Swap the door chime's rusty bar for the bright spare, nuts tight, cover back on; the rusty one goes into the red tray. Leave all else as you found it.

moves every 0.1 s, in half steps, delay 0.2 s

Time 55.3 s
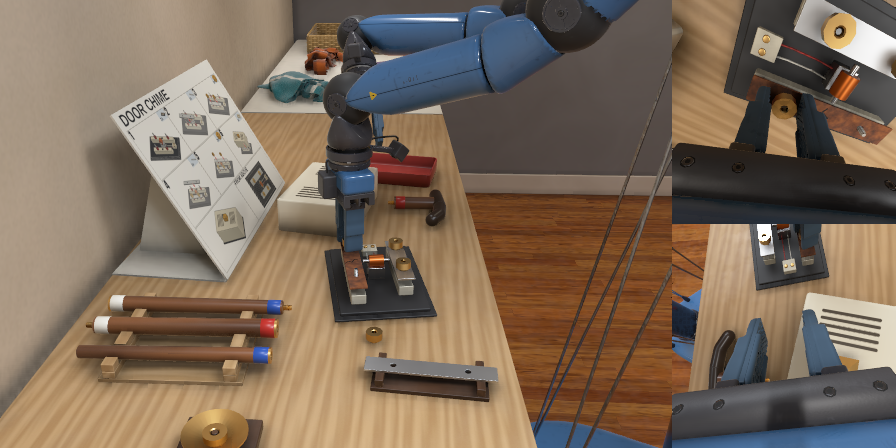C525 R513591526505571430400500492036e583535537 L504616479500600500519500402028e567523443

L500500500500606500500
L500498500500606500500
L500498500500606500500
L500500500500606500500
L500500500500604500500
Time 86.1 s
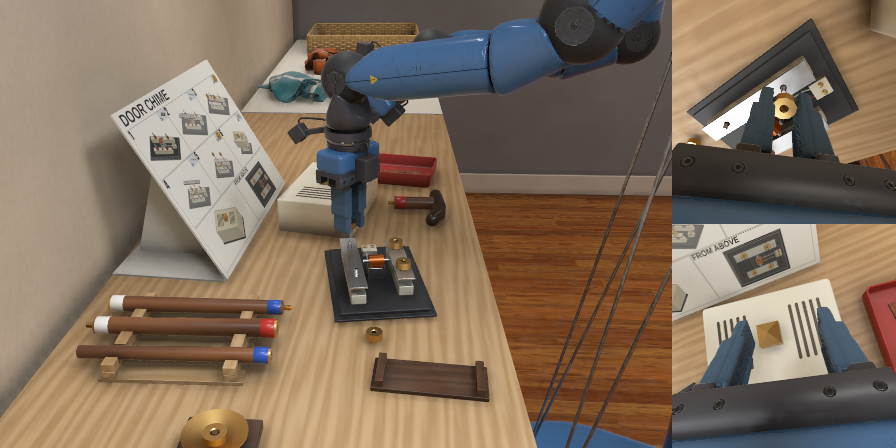C525 R502591543434571525535500594062e620543523 L504609479501600500565499576022e571526441

L500512500
L500526500498500501500
L500526500
L500520500501500502500
L502518499
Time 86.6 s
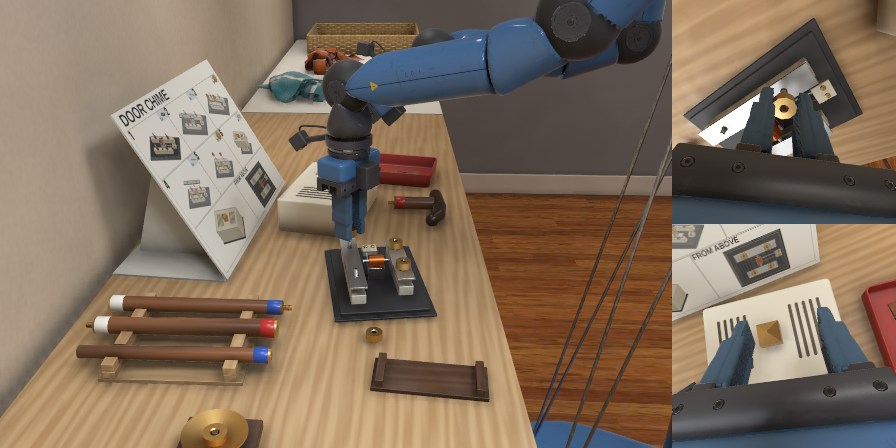C525 R502591543434571525535500594062e620543523 L504612479500600500565500576022e569525442

L501514497
L500508500
hold
hold
L500502500500546500500
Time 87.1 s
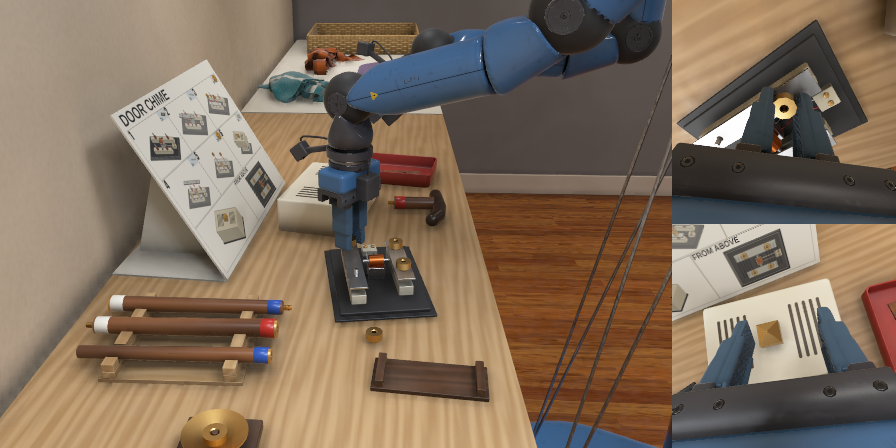C525 R502591543434570525535500594062e620543523 L504616479500600500565500576022e568524443

L500502500500592500500
L500502500500610500500
L500502500500610500500
L500502500500610500500
L500502500500612500500
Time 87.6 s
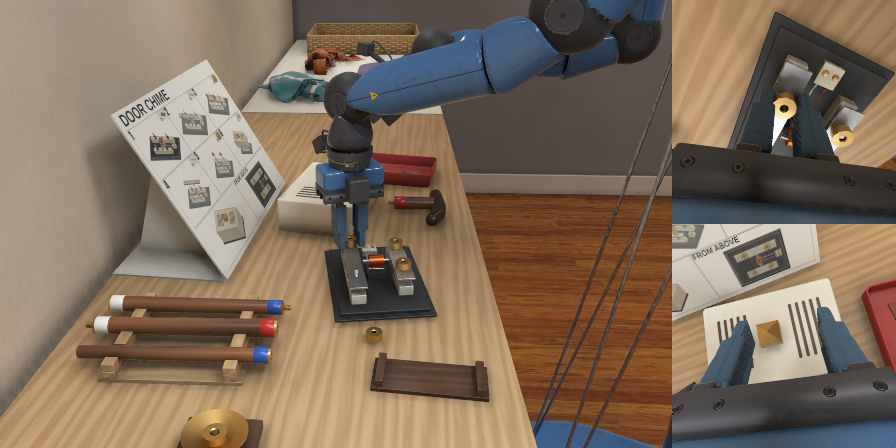C525 R502591543434570525535500594062e620543523 L504616479500600500595500531022e567524443

L502502499500612500500
L502502499500612500500
L502502499500610500500
L502502499500610500500
L502502499500612500500
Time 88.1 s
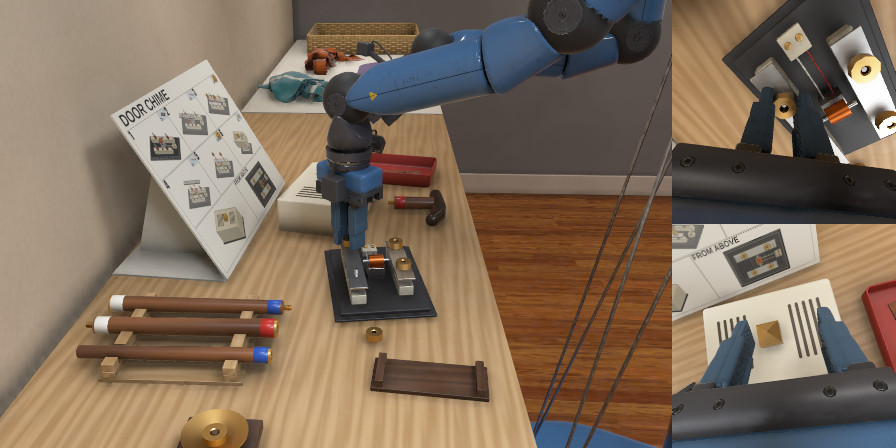C525 R502591543434571525535500594062e620543523 L504616479500600500567500426022e567524443

L502502499500610500500
L502502499500610500500
L502502499500610500500
L502502499500610500500
L502502499500610500500
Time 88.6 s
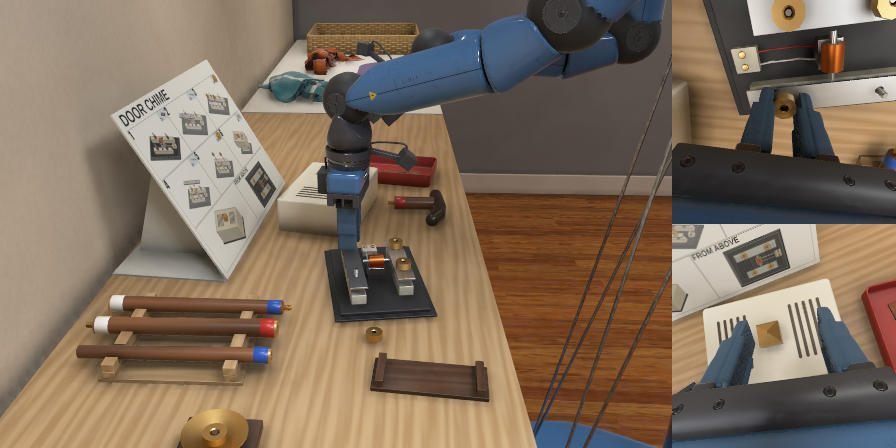C525 R502591543434571525535500594062e620543523 L504616479500600500469500405022e567523443

L502502499500610500500
L502502499500608500500
L501502497500608500500
L501502497500610500500
L501502497500610500500
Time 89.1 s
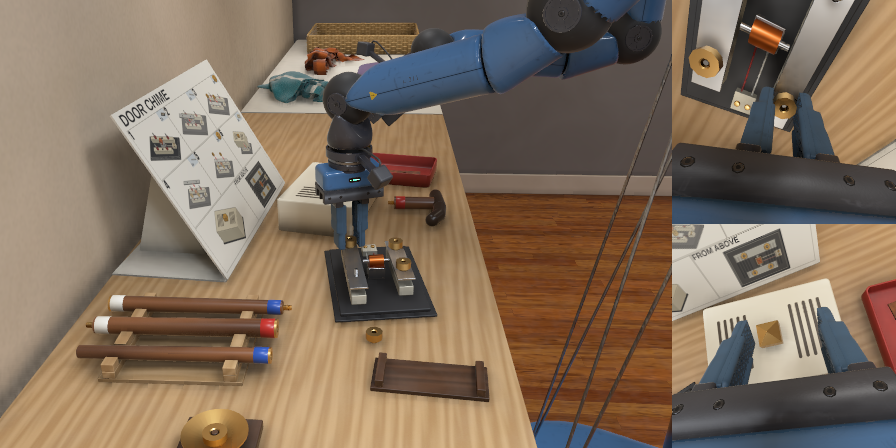C525 R502591543434570525535500594062e620543523 L504616479500600500402500479022e567523443

L501502497500610500500
L501502497500610500500
L501502497500610500500
L499502498500610500500
L499502498500610500500
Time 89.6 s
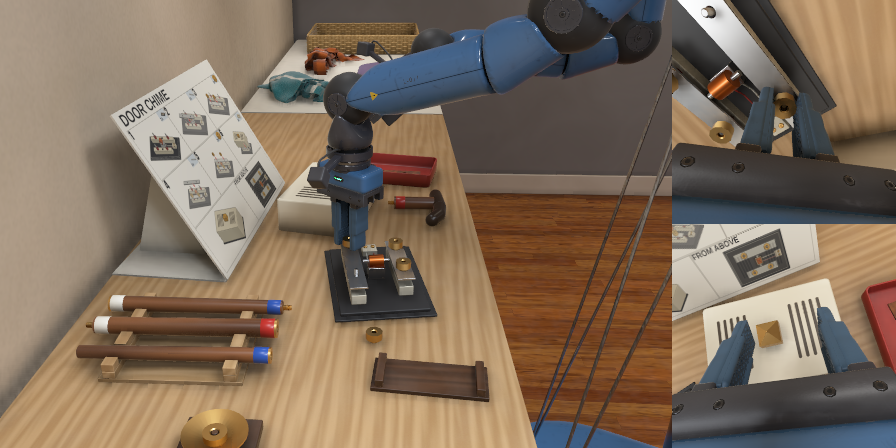C525 R502591543434570525535500594062e620543523 L504616479500600500433500574022e567523443

L499502498500610500500
L499502498500600500510
L499502498500562500506
L500502500500522500500
hold
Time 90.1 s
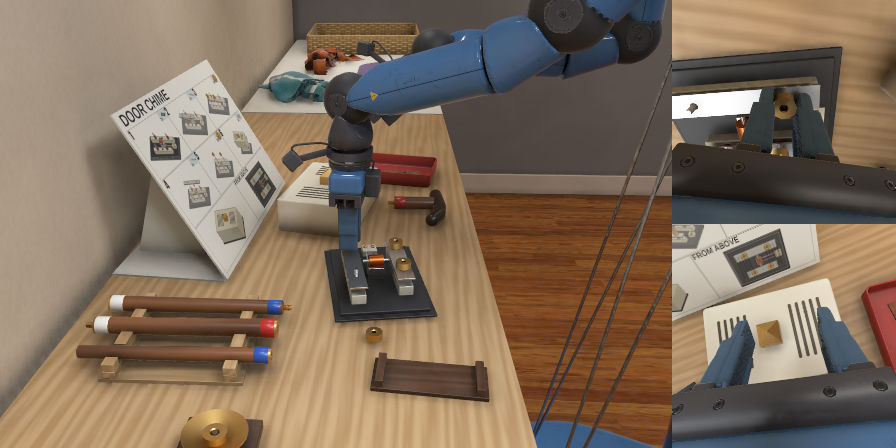C525 R502591543434570525535500594062e620543523 L504616479500600500524500597022e567523443

hold
hold
L500498500500492500500
L500498500500456500500
L500500500500416500500
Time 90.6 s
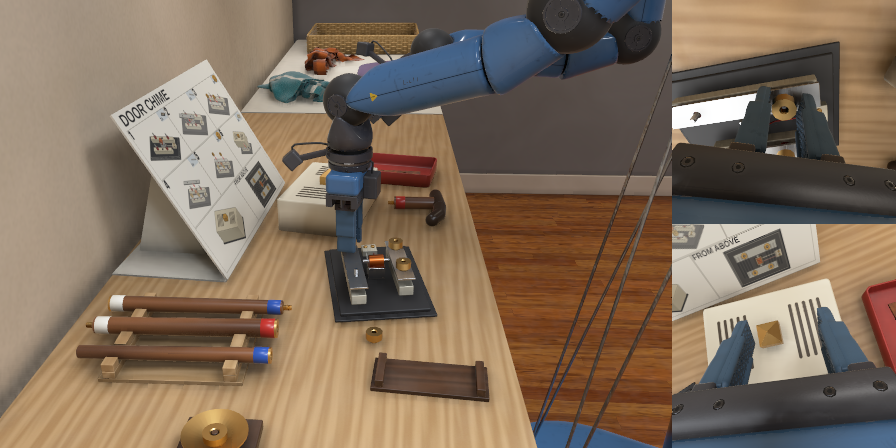C525 R502591543434571525535500594062e620543523 L504617479500600500527500596028e567523443

L502500499500396500500
L500500500500394500500
L500500500500394500500
L500498500500394500500
L502498499500394500500
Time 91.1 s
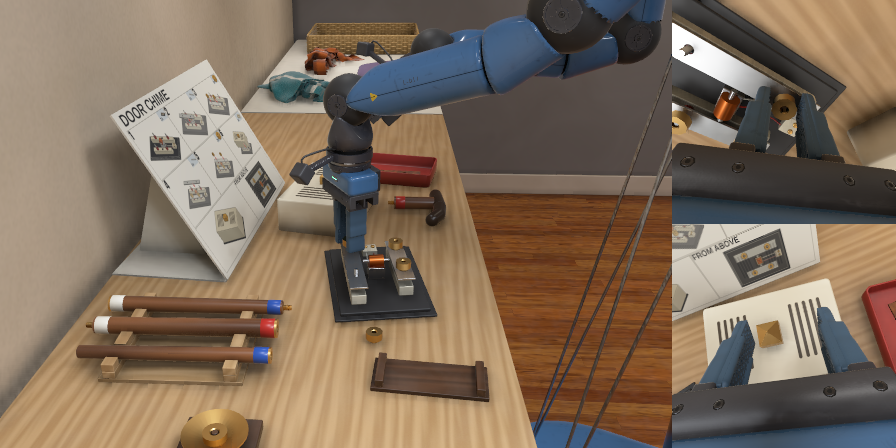C525 R502591543434571525535500594062e620543523 L504617479500600500447500585028e567523443

L502500499500394500500
L500500500500394500500
L500500500500394500500
L500500500500394500500
L500500500499394498500
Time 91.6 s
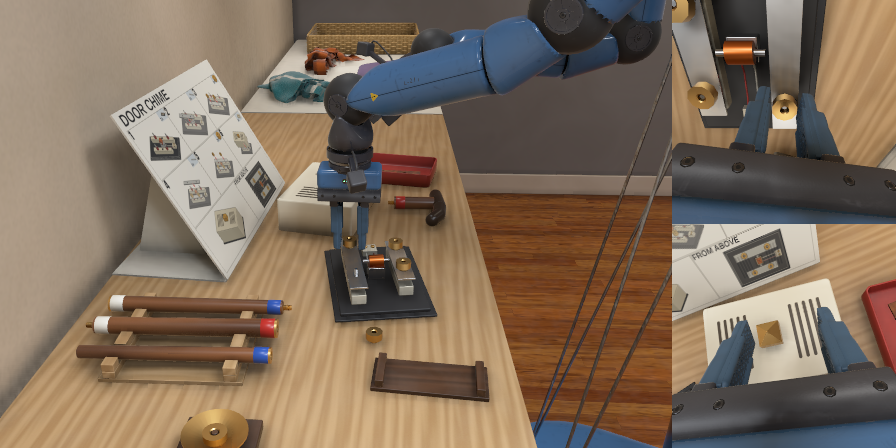C525 R502591543434571525535500594062e620543523 L504616479500600500400500500028e567524443

L500498500500396500500
L500498500500394500500
L502500499500394500500
L500498500500394500500
L502500499500394500500
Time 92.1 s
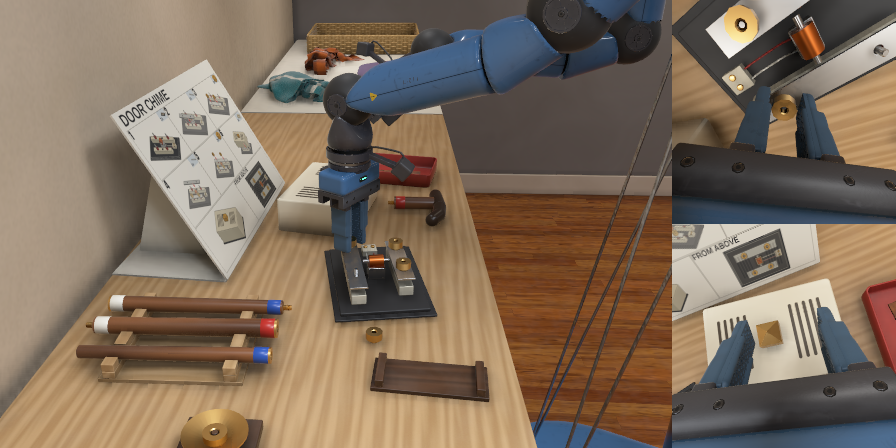C525 R502591543434571525535500594062e620543523 L504616479500600500438500421028e567523443

L500500500500394500500
L500500500500394500500
L500498500500394500500
L500498500500396500500
L500500500500394500500
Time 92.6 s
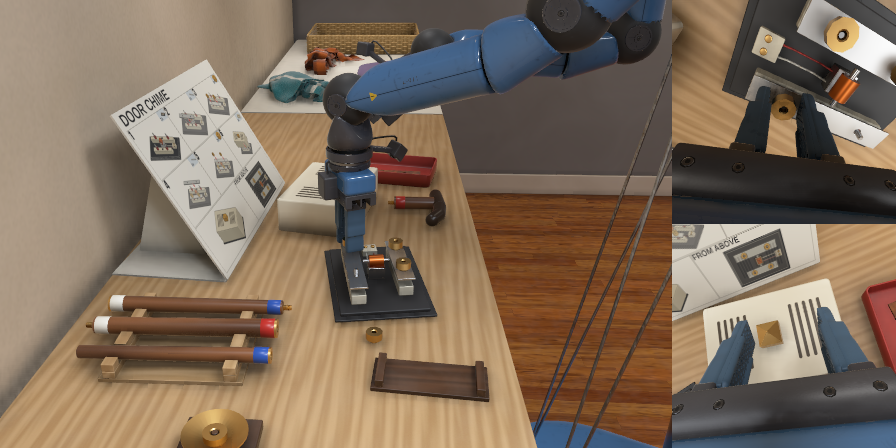C525 R502591543434571525535500594062e620543523 L504616479500600500543500410028e567523443

L500500500500394500500
L500498500500394500500
L500498500500394500500
L502500499500394500500
L502500499500394500500
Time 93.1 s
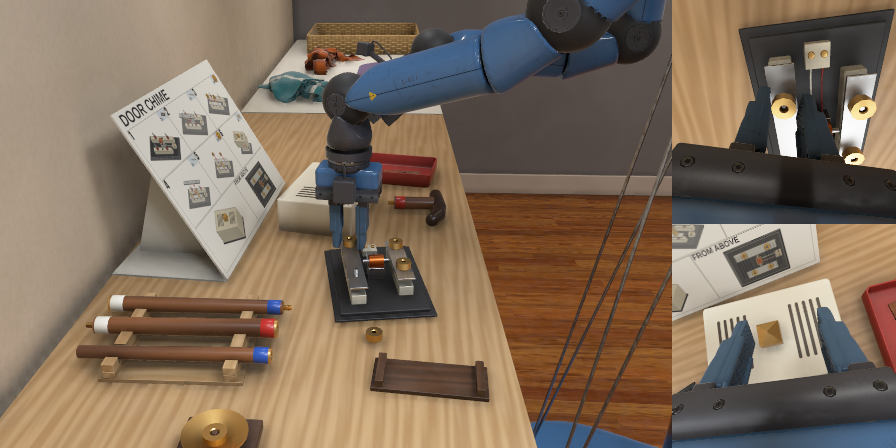C525 R502591543434571525535500594062e620543523 L504616479500600500599500488028e567523443

L500500500498402501500
L500500500498440501500
L500500500500478500500
hold
L500498500500500500472
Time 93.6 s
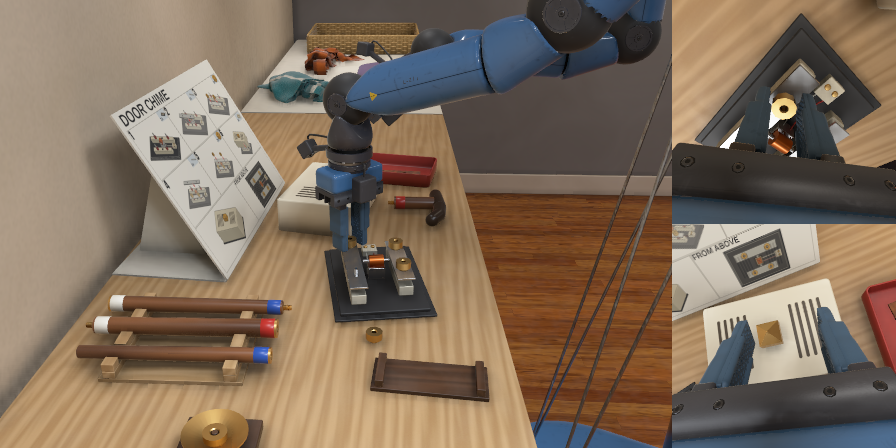C525 R502591543434571525535500594062e620543523 L504616479500600500579500561028e567523443

hold
hold
L500500500
hold
hold
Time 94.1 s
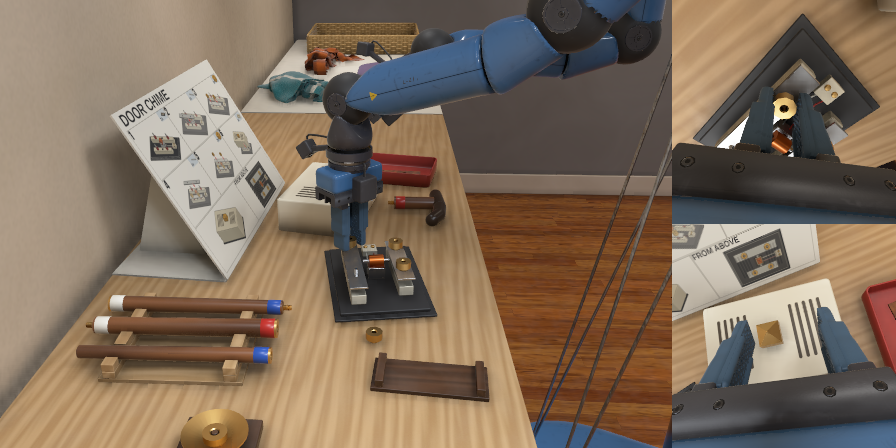C525 R502591543434571525535500594062e620543523 L504616479500600500579500562022e567523443

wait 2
L500500500500546500500
L500500500500592500500
L500500500500606500500
L500500500500606500500
L500500500502606499500
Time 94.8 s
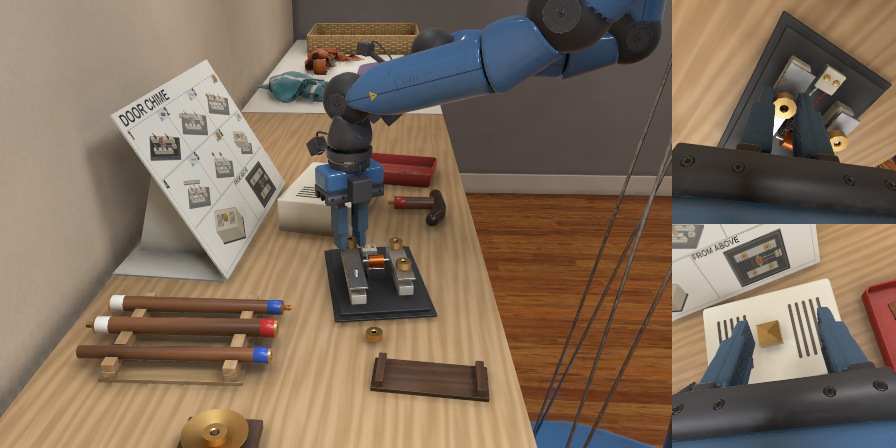C525 R502591543434571525535500594062e620543523 L504616478500600500595500532022e567523443

L500500500502608499500
L502500499500608500500
L502500499500606500500
L502500499500606500500
L502500499500608500500
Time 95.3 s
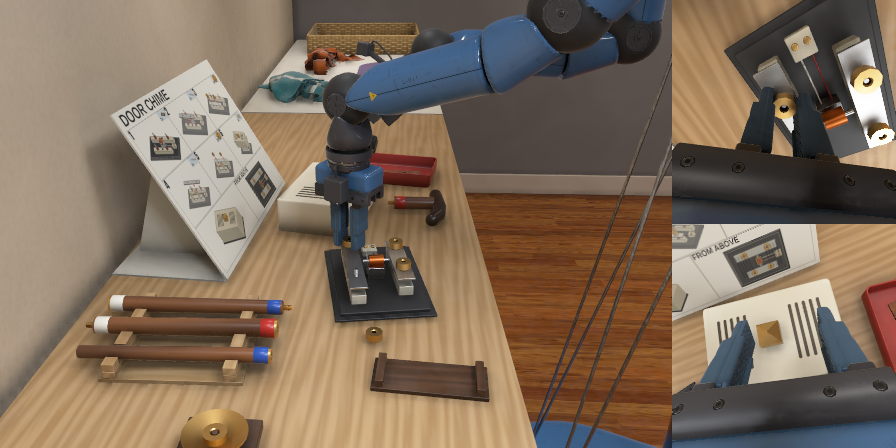C525 R502591543434571525535500594062e620543523 L504616479500600500583500444022e567523443

L502500499500608500500
L502500499500608500500
L502500499500606500500
L502500499500606500500
L502500499500606500500
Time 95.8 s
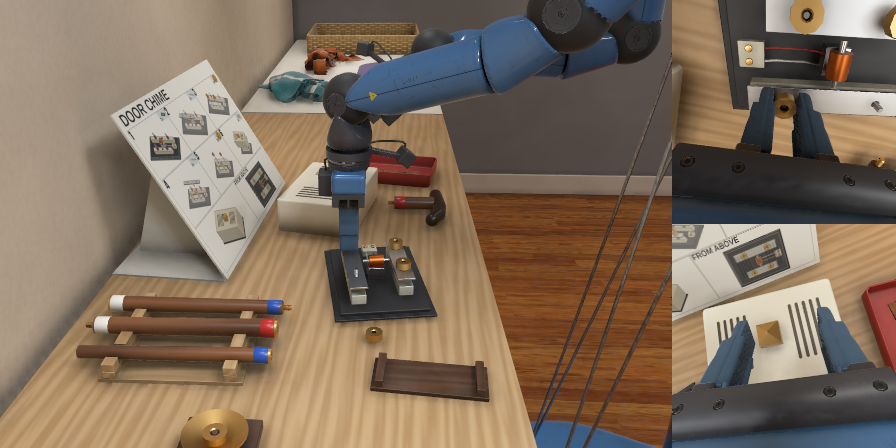C525 R502591543434571525535500594062e620543523 L504616479500600500495500400022e567523443

L502500499500608500500
L502500499500608500500
L501500497500606500500
L501500497499606498500
L501500497499608498500
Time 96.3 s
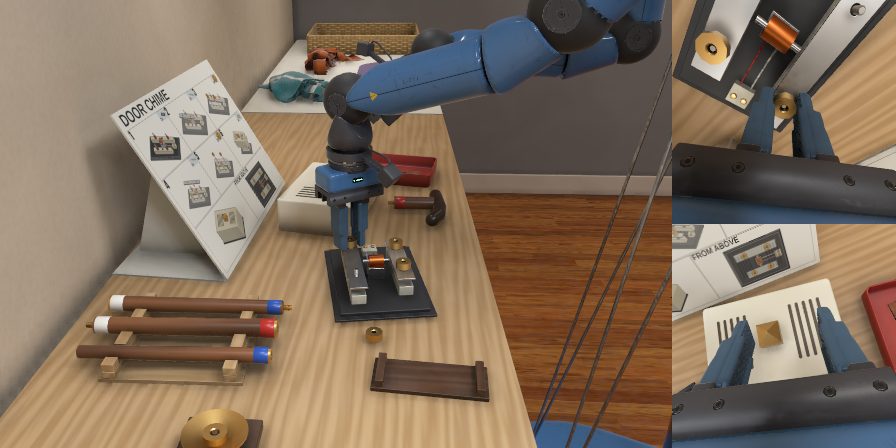C525 R502591543434571525535500594062e620543523 L504616479500600500408500461022e567523443

L501500497500608500500
L501500497500606500500
L501500497500606500500
L499500498500608500500
L499500498500608500500
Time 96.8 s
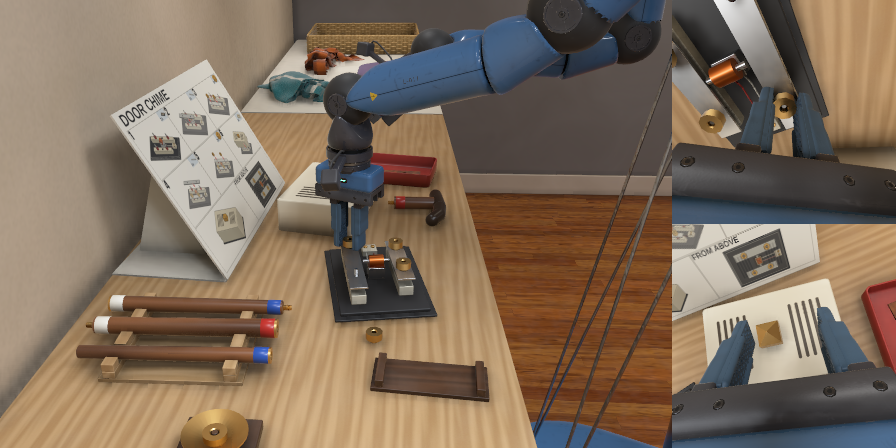C525 R502591543434571525535500594062e620543523 L504616479500600500418500558022e567524443

L499500498500606500500
L499500498500608500500
L499500498500600500510
L500500500500562500506
hold
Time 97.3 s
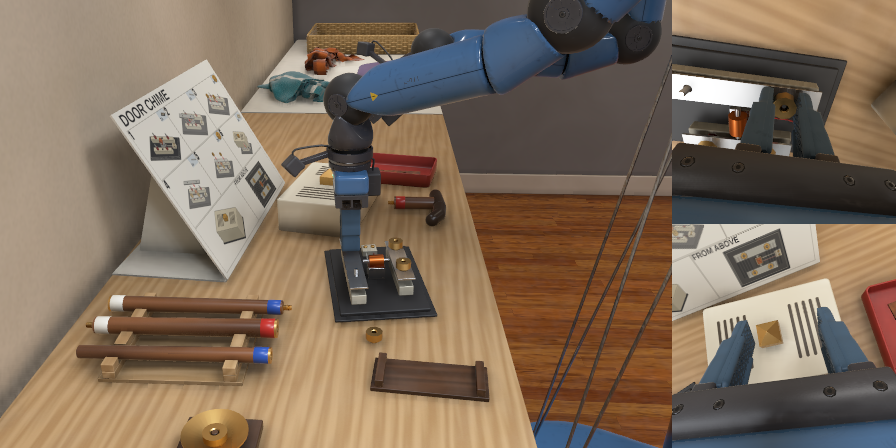C525 R502591543434570525535500594062e620543523 L504616479500600500496500600022e567524443

hold
L500500500500500500500
hold
L500498500500492500500
L500498500500456500500
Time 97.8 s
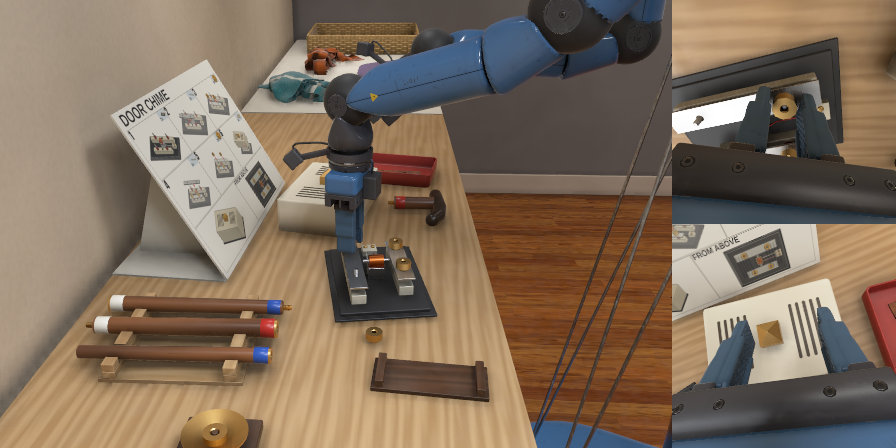C525 R502591543434571525535500594062e620543523 L504617479500600500533500594028e567523443

L500500500500416500500
L500500500500396500500
L500500500500394500500
L500500500500394500500
L500500500500394500500
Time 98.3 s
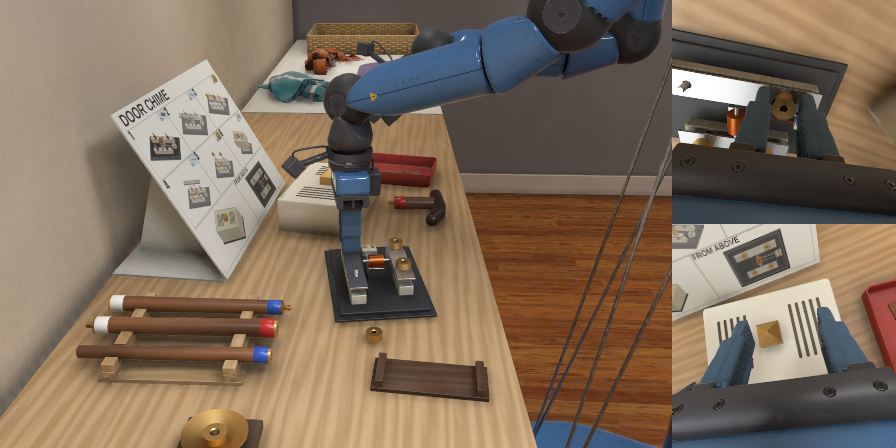C525 R502591543434571525535500594062e620543523 L504616479500600500481500598028e567523443

L500498500500394500500
L502498499500394500500
L502500499500394500500
L500500500500394500500
L500498500500394500500
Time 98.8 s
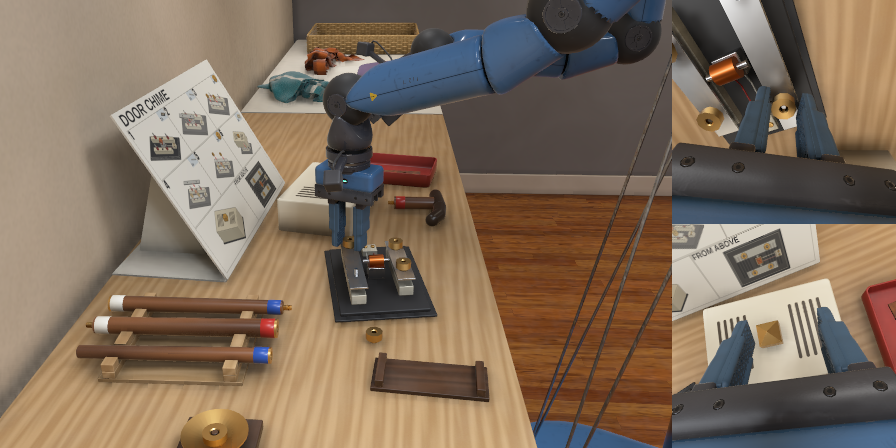C525 R502591543434571525535500594062e620543523 L504616479500600500407500536028e567524443

L500500500500396500500
L502500499499396498500
L500498500500394500500
L500500500500394500500
L500500500500394500500
